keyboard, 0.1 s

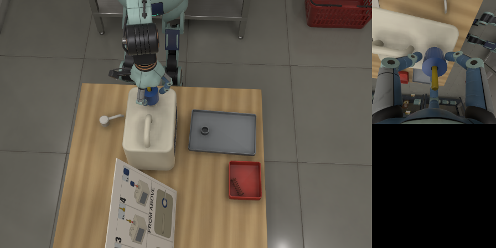R -112 1089 651, -1 100 1, 37 0 93, 53, tips 0 -35 146, 30 17 146, -30 18 146. Camera 1310, 0 89 45, 100 1 0

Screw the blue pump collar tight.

> q4 x7
